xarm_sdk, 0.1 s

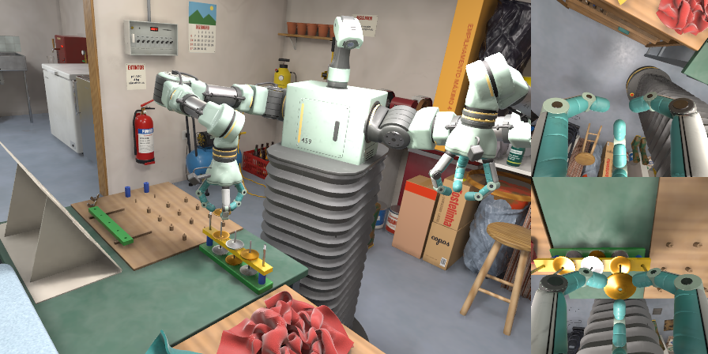R 464 -85 957, 0 0 -100, -69 -72 0, 39, tips 0 -27 133, 24 14 133, -24 14 133. L 324 422 1118, 0 0 -100, 64 -77 0, 31, tips 0 23 132, 20 -12 133, -20 -12 133. Base. Camera 1163 463 1410, -80 -49 -36, -54 84 8
right.set_servo_cartesian([464.0, -84.5, 957.3, 179.9, 0.1, -43.6])
right.set_gripper_position(232)
right.move_thumb(0.0, -26.9, 132.6)
right.move_index(24.3, 13.7, 133.0)
right.move_middle(-23.6, 13.7, 132.6)
left.set_servo_cartesian([323.5, 421.5, 1118.2, -179.8, -0.1, 39.7])
left.set_gripper_position(183)
left.move_thumb(0.0, 23.2, 132.4)
left.move_index(20.3, -11.6, 133.1)
left.move_middle(-20.3, -11.6, 133.1)
base.move(0.0, 0.0, 0.0)

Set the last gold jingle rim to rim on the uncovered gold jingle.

right.set_servo_cartesian([464.8, -84.9, 940.3, 179.9, 0.1, -43.7])
right.set_gripper_position(144)
right.move_thumb(0.0, -24.4, 131.4)
right.move_index(20.2, 11.6, 131.4)
right.move_middle(-19.9, 12.3, 131.2)
left.set_servo_cartesian([323.5, 421.4, 1118.2, -179.8, -0.1, 39.7])
left.set_gripper_position(184)
left.move_thumb(0.0, 23.0, 132.3)
left.move_middle(-20.3, -11.6, 133.2)
base.move(0.0, 0.1, 0.0)
